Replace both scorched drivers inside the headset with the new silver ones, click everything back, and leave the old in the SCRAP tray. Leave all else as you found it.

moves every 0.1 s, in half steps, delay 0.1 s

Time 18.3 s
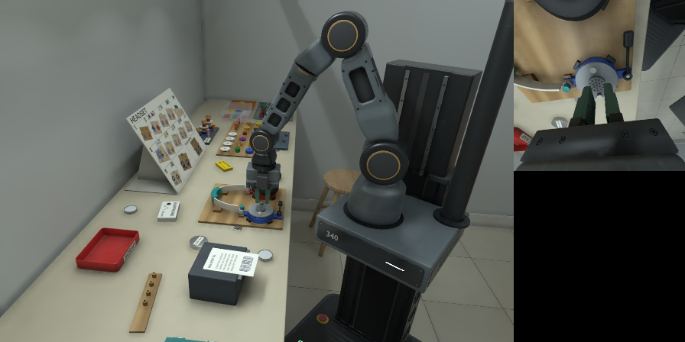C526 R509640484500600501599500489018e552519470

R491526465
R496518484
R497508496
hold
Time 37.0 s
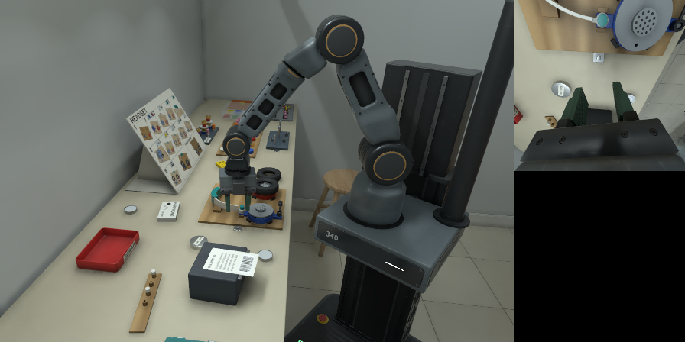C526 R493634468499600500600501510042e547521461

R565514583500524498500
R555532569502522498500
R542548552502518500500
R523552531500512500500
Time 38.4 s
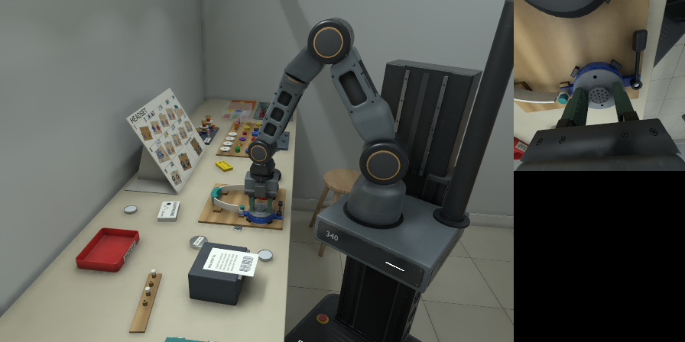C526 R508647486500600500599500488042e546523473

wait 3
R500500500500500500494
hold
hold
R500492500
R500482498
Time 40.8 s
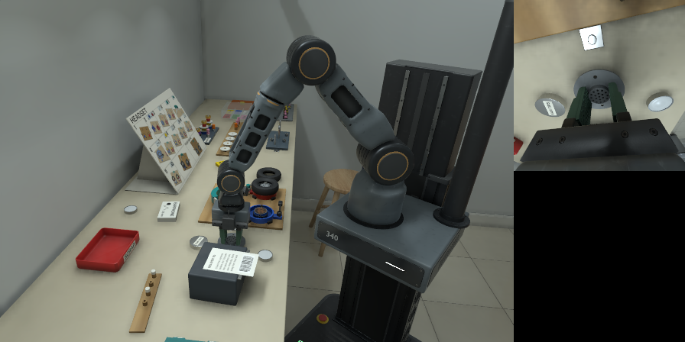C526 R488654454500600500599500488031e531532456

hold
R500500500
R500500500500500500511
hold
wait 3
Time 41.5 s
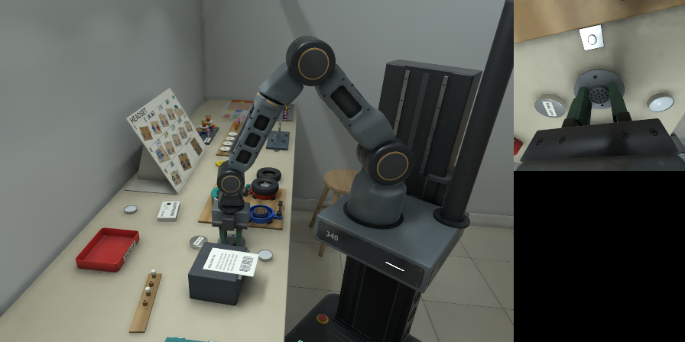C526 R487654454500600500599500488037e531532456

hold
hold
hold
R500480500
R503460506500500500506
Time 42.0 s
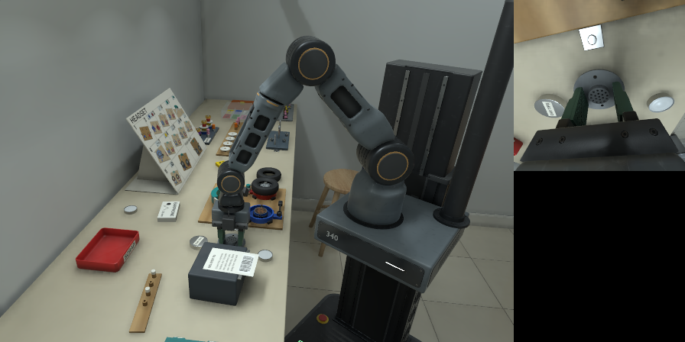C526 R488654454500600500599500488042e531532456

R516446524
R530446548
R543460570
R553478585
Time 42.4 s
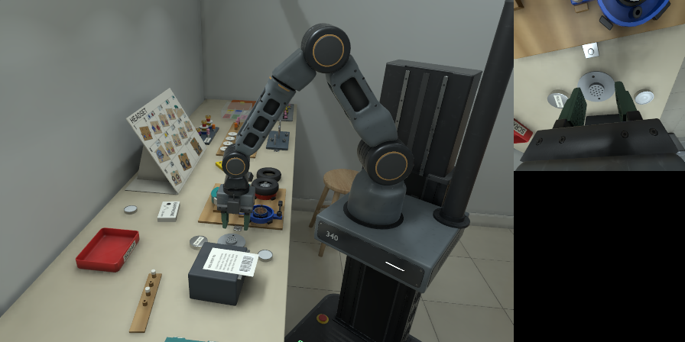C526 R492643461500600500599500488048e539525459

R558492590
R558502588
R552514579
R542524564
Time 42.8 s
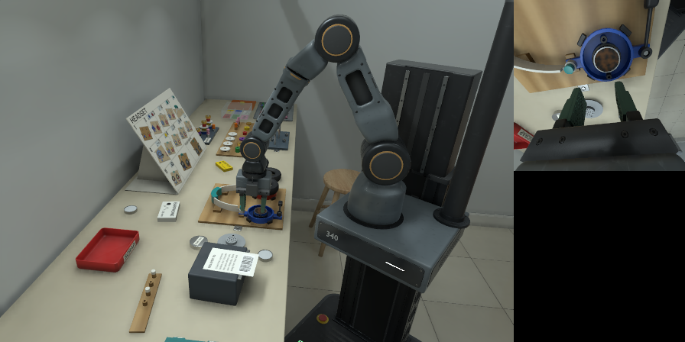C526 R504642479500600500599500488048e548521467

R524530539
R508532515
R500528502
R500518500
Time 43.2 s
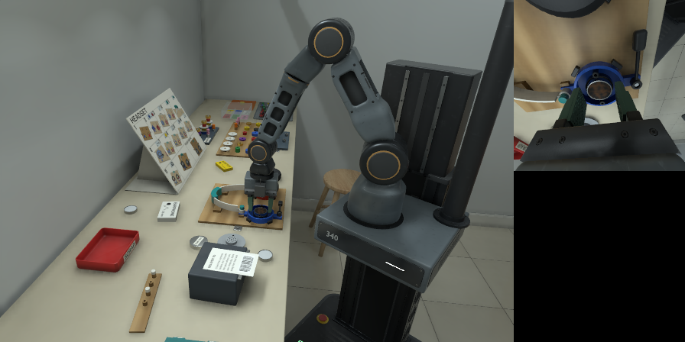C526 R508648486500600500599500488048e546523473

R502508500
R500504500
hold
R500500500500500500486
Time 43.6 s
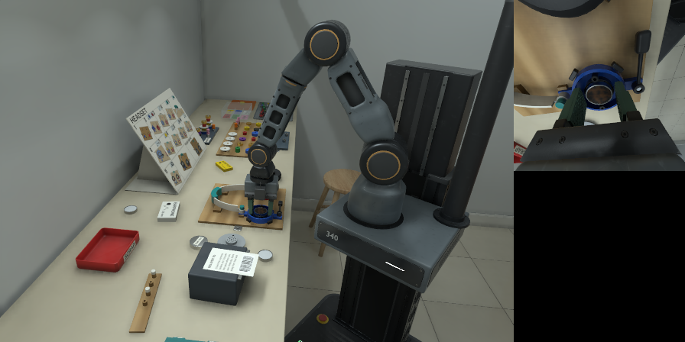C526 R508650486500600500599500488048e544524473

hold
hold
hold
hold
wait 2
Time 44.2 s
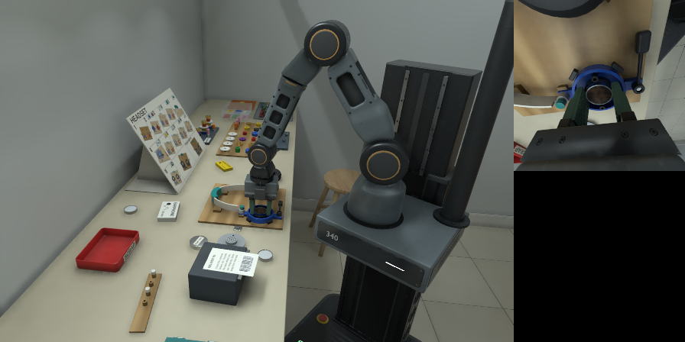C526 R508650486500600500599500488039e544524473

hold
R500490500500500500494
R500476500
R498456498500498500500
R495438491500496500500
R479432467500492500500
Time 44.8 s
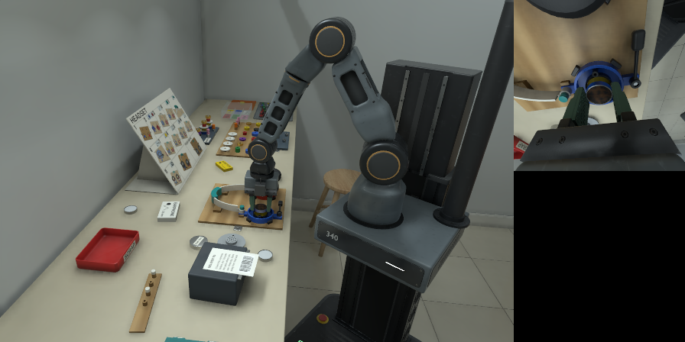C526 R508645486500600500599500489038e547521472

R462440439500488500500
R449460417500486498500
R444482407498486498500
R439496404498486500500
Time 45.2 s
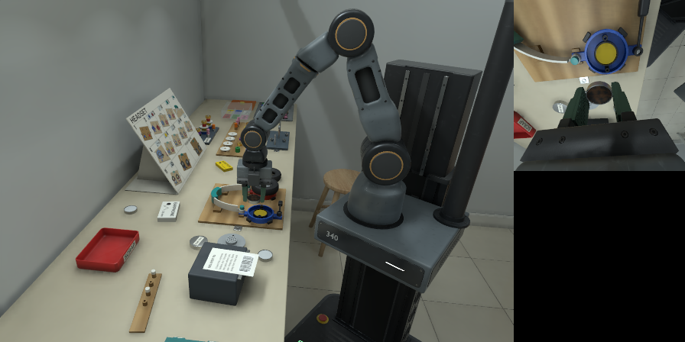C526 R501633475500600501600500496038e554517465

R439502404498486500500
R439502402498488500500
R439502402500488500500
R439502402500486502500
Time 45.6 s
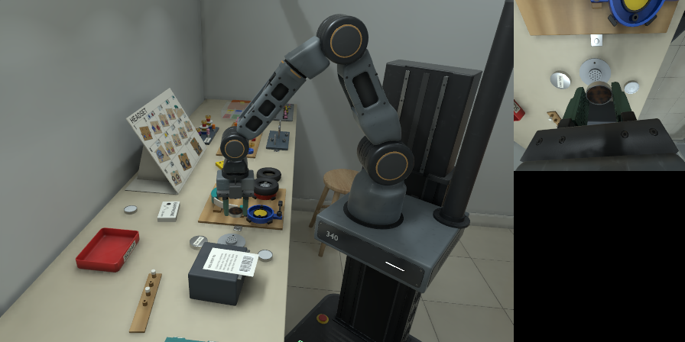C526 R489632455501600500600499506038e547521457

R439502402498486502500
R439502402498486500500
R439502402498488500500
R439502402500488500500
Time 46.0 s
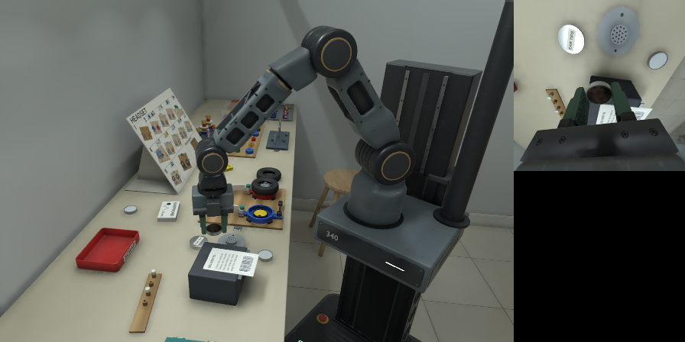C526 R476632434500600500599500516038e538527448

R441502404500486500500
R444504411498486500500
R450504421498488502500
R460504439498492502500
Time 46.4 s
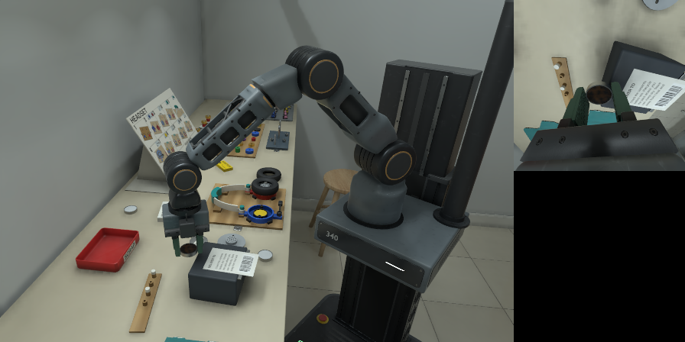C526 R464632415501600500597499525038e530536439

R476506459500496500500
R487504482500498500500
hold
hold
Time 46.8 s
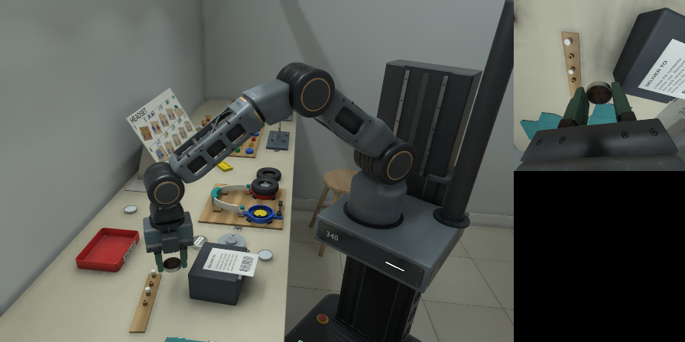C526 R458633405500600500596500529038e526543434

hold
B501500500
B508500492
B520500477
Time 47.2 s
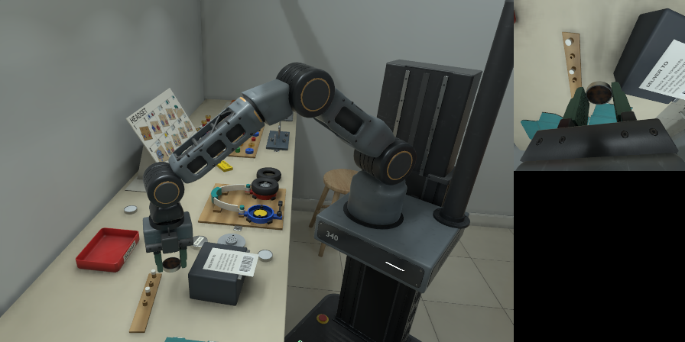C526 R458633405500600500596500529038e526543434

R496502501 B533499462
B545499455
B553498446
B556498439
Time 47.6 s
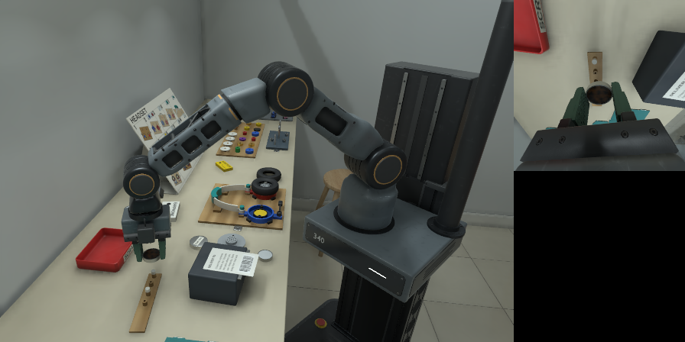C526 R442633414500600500598500517038e514543434

R498500502 B557498435
B553498440
B545499447
B533500461
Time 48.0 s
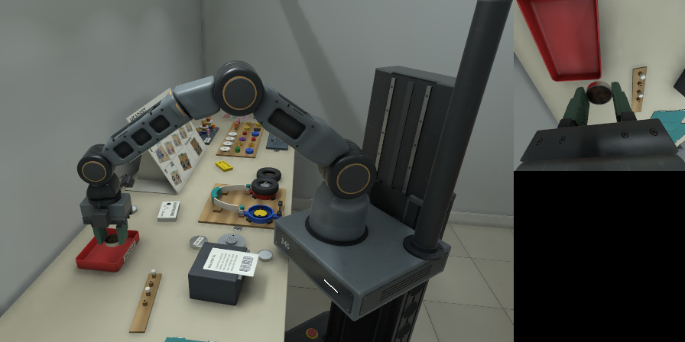C526 R416633428500600500600500498038e490543434

B521501477
R502498498
R504498497
hold
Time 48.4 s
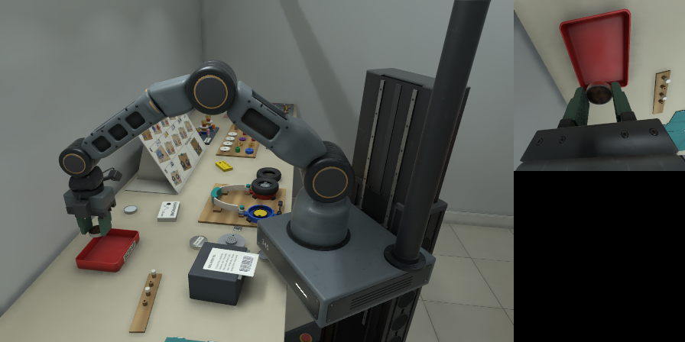C526 R406633434500600500600500491038e481543435

hold
R498502498
hold
R500500500
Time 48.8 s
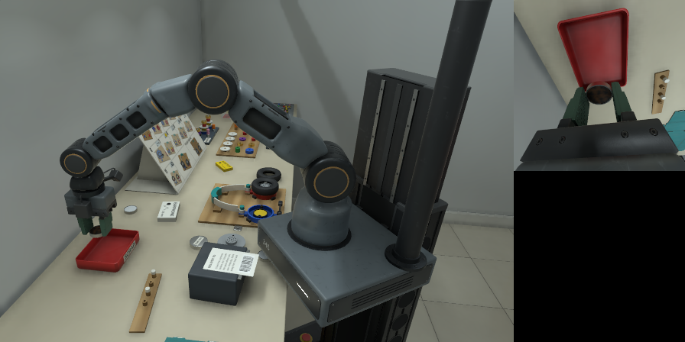C526 R407633434500600500600500491038e481543435

hold
hold
hold
R502512502 B500500500
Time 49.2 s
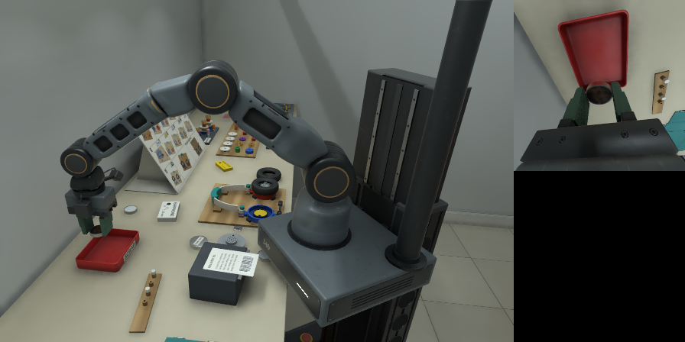C526 R407633435500600500600500491038e481543435

R503526504
R502538502
R502542502
R502536500
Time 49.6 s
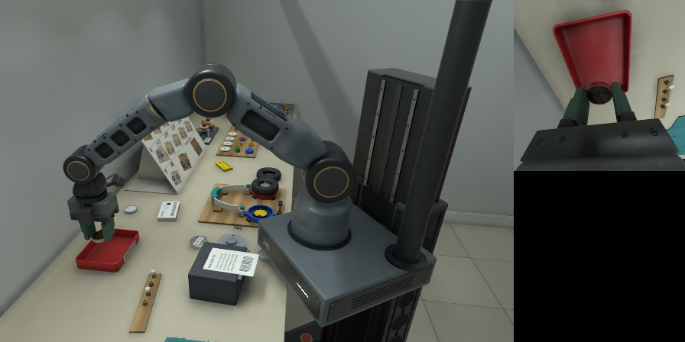C526 R407639435500600500600500490038e480544436

R500524500
R500512500
R500504500
hold
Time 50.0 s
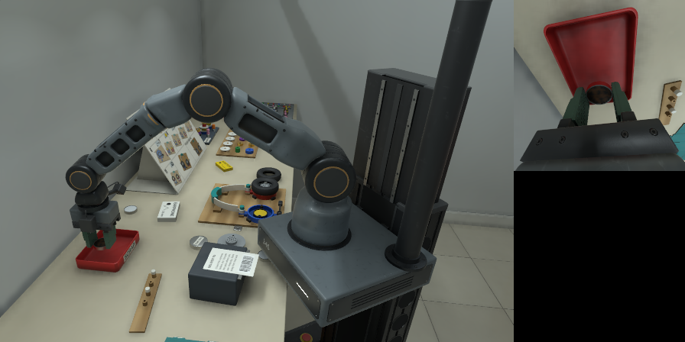C526 R407643435500600500600500490038e478547436

hold
R502514500
R502528500
R502538500
R500538500
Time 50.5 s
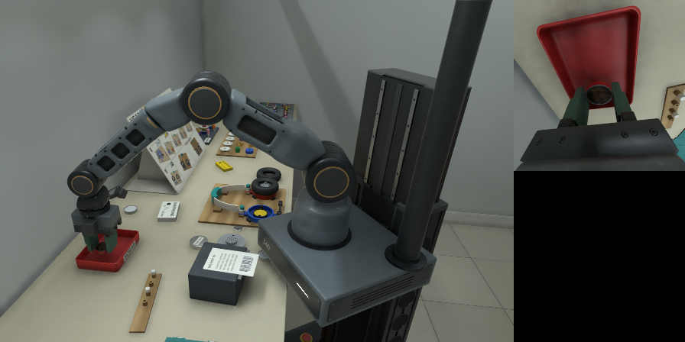C526 R407647435500600500600500491038e477548435

R500528502
R500520502
R500512500
R500510500
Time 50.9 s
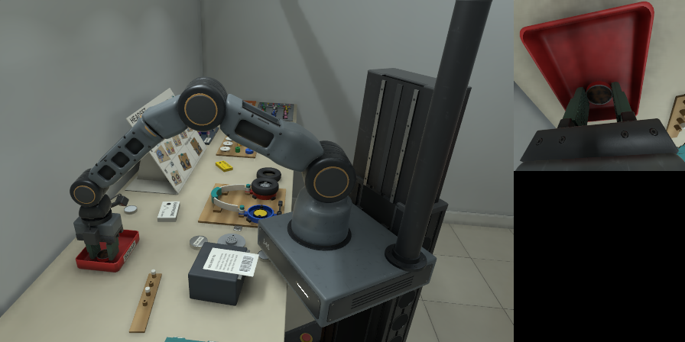C526 R407653436500600500600500491038e475552436

hold
R500504500
hold
hold
R500502500
R500500500500500500510
R500500500500500500508
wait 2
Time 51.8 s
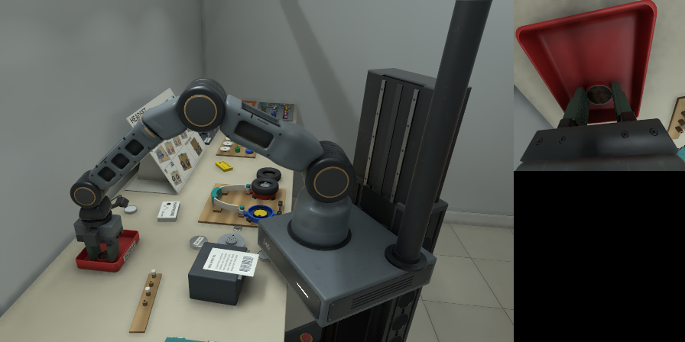C526 R407653435500600500600500490038e475552436

hold
hold
hold
hold
R500480500
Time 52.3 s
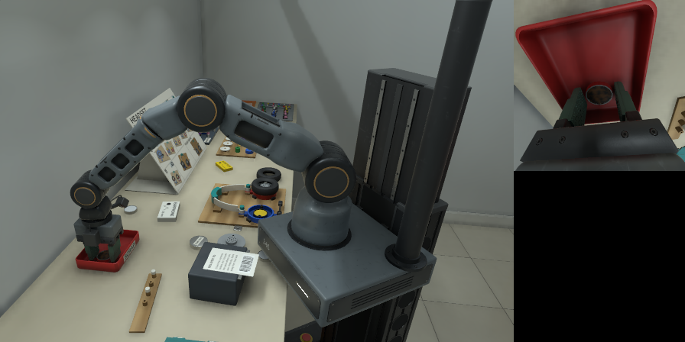C526 R407653435500600500600500490046e475552436

R502456500500504500500
R514432502500514500500
R529422506500526500504
R558432511500534500500
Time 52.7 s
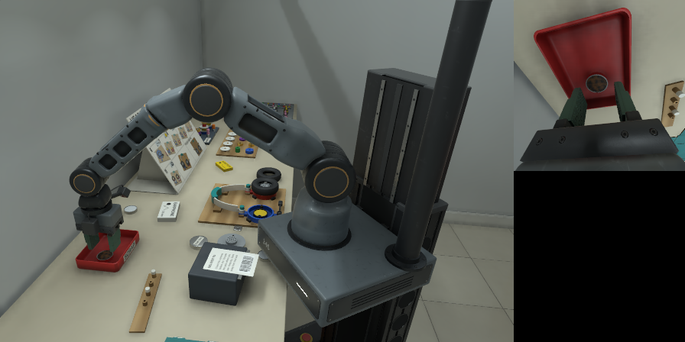C526 R409643436500600500599500484046e478547436

R586450517500538500500
R602474519500538498500
R608490520500538498500
R610500520500538498500
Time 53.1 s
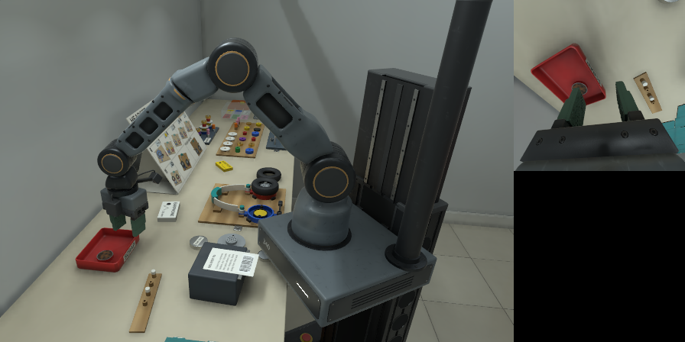C526 R427634439500600500591500458050e491532437

R610500522500538500500
R610500522500538500500
R608500520500538498500
R602500519500534498500
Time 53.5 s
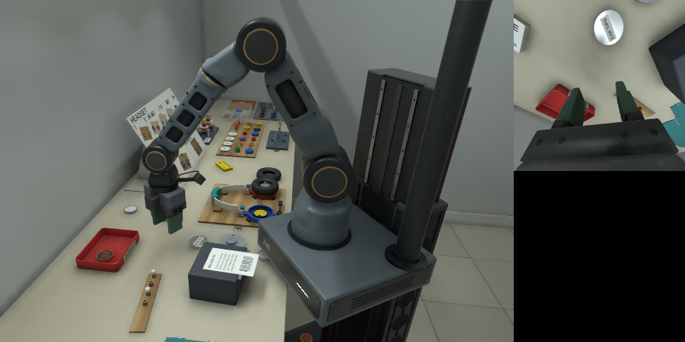C526 R451634444499600500576500435050e504522439

R590500517500530498500
R569500512500524498500
R544500510502516500500
R521500505502508500500
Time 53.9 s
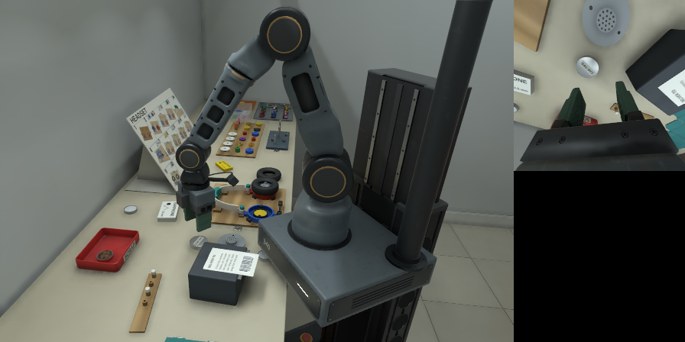C526 R468634447500600500560500420050e517516440

R508500501
hold
hold
B499500501
B493500509
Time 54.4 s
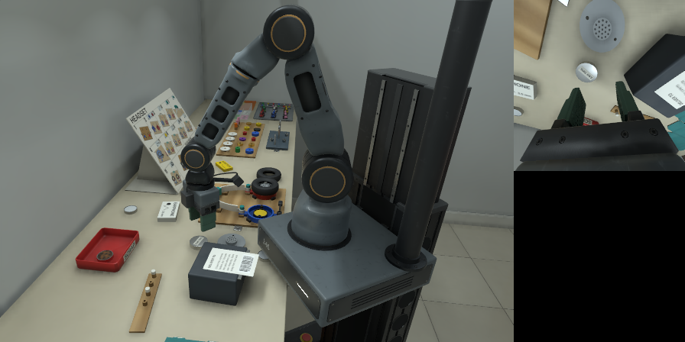C526 R469634447500600500559500419050e518516440

B481500524
B467499542
B456498557
B448497567
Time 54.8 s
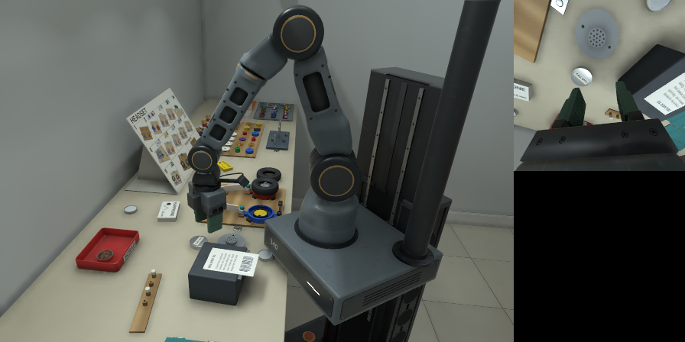C526 R475634445500600500564500423050e524516441

R500500498 B443496571
B443496570
R500500500 B447497565
B454497555
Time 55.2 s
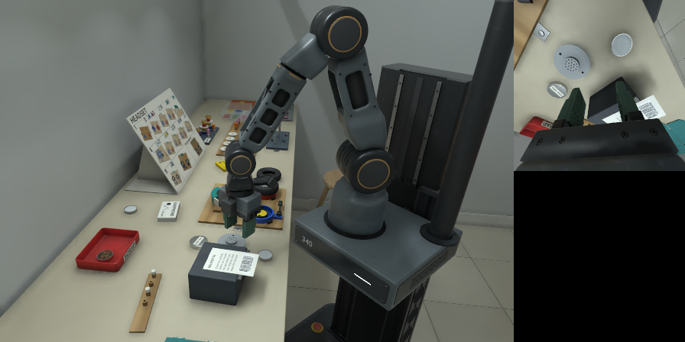C526 R496634440500600500578500437050e545516446

R498500500 B465498542
B478499525
B492499508
R498500500
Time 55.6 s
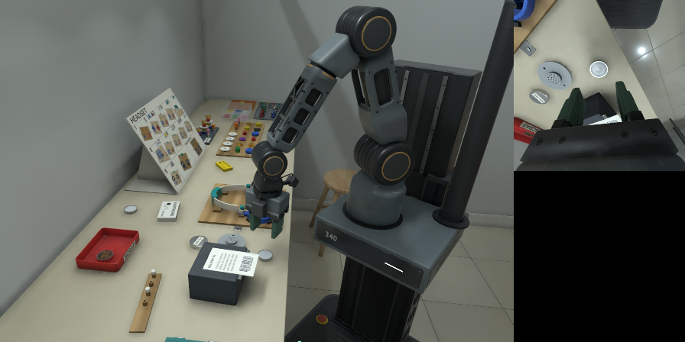C526 R511634440500600500585500448050e558516452

hold
R500500502
hold
hold
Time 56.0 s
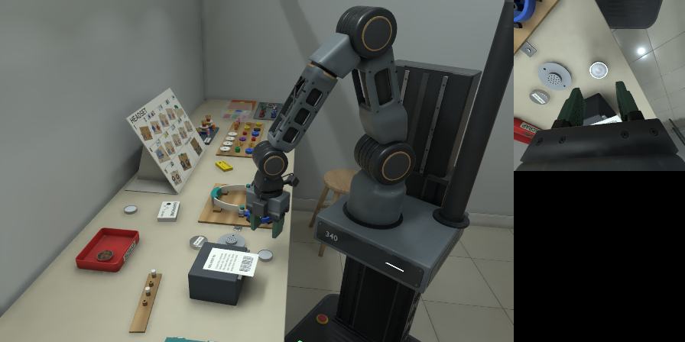C526 R511634440500600500585500448050e558516452

hold
R500518502 B500500500
R501538504
R503558504
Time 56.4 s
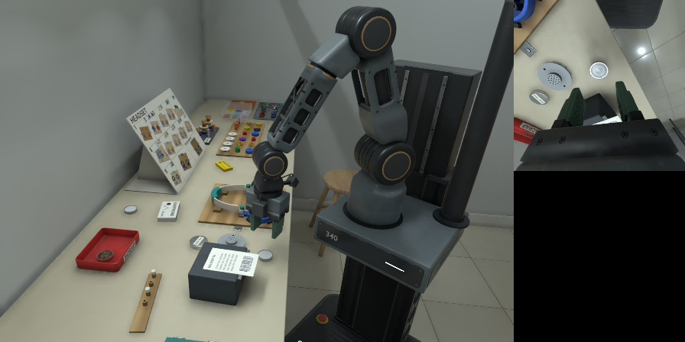C526 R511636440500600500585500448050e557516452

R502566502
R502558502
R500540500
R500520500
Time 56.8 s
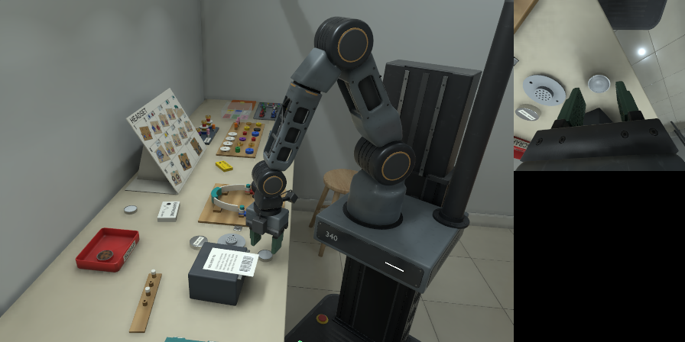C526 R511648441500600500585500448050e546522449

hold
hold
hold
R500508500
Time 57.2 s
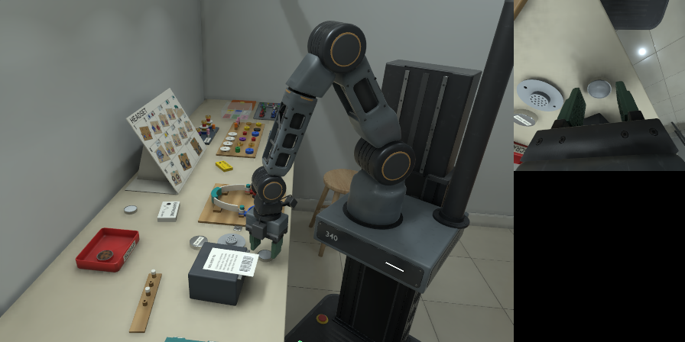C526 R511651441500600500585500448050e543523448

R500518500
R498520500
R500514500
R500508500
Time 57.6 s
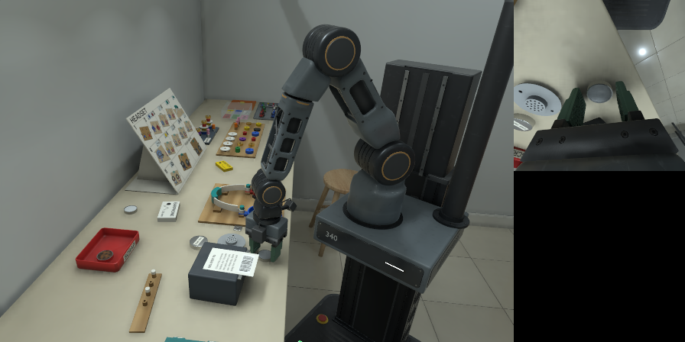C526 R510654441500600500585500448050e541525448

hold
hold
R500498500500500500484
hold
hold
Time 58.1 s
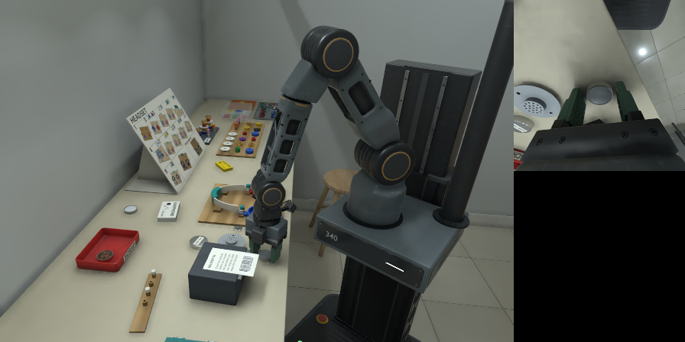C526 R511654441500600500585500448050e540526448

hold
hold
hold
hold
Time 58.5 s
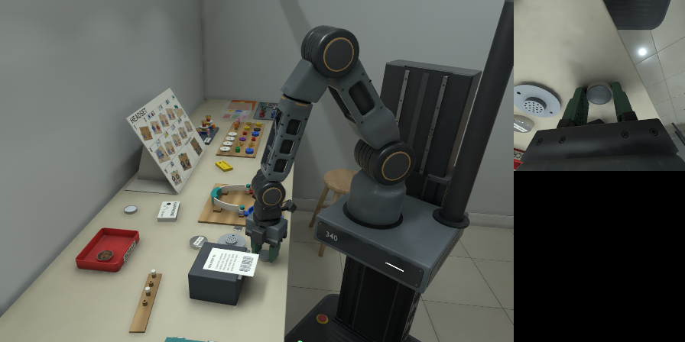C526 R511654441500600500585500448039e540525448

hold
R500500500500500500494
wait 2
R500482502500496500500
R501462506500492500500
R499442522500486500500
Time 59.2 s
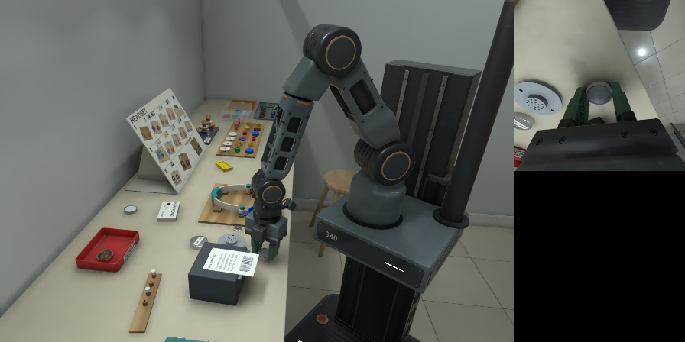C526 R510652441500600500586500450038e541525448

R497434545500482500500
R495448572500478500500
R496468592500478498500
R493486604500476498500
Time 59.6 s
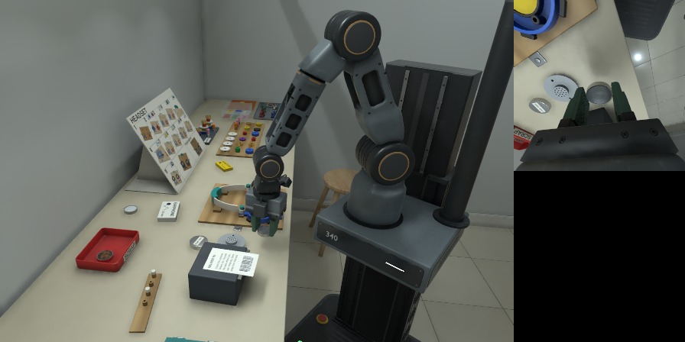C526 R510640452500600500593500462038e552518455

R494496608500476500500
R494504608502476500500
R494508606502476500500
R493520590502478500500
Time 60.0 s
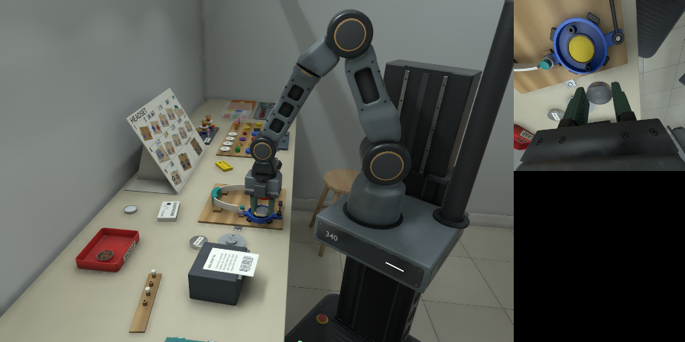C526 R509639474500600499598499478038e553518464

R496534567502484502500
R497540537502490502500
R498536514
R500522502
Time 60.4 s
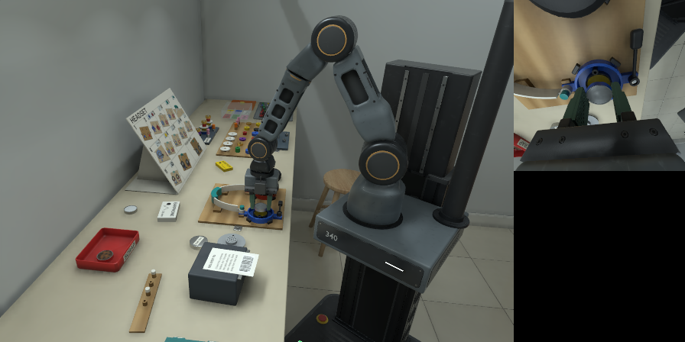C526 R508646486500600500599500489038e547521472

hold
hold
hold
R498504498
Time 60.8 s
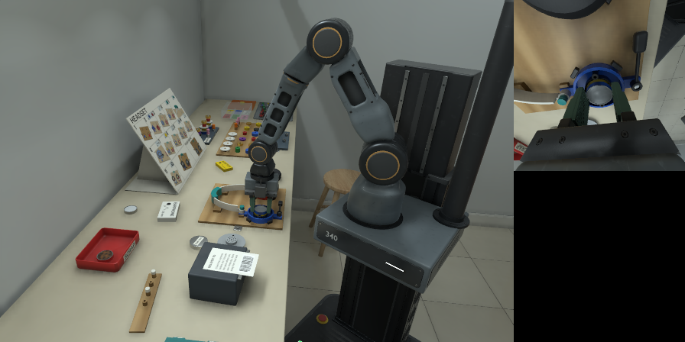C526 R508648487500600500599500489038e545523473

R498506498
R500508500
R500508500
hold
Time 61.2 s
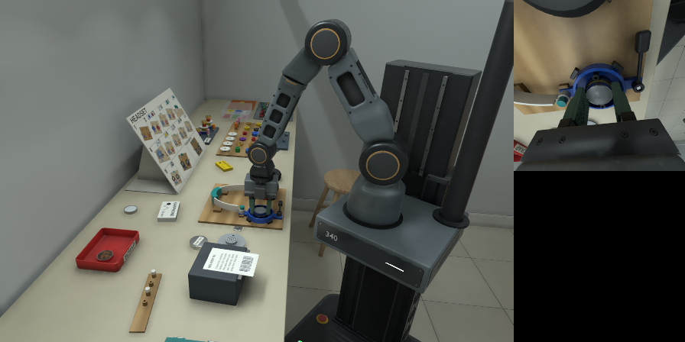C526 R508649486500600500599500489038e544524473

hold
hold
R498504498
hold
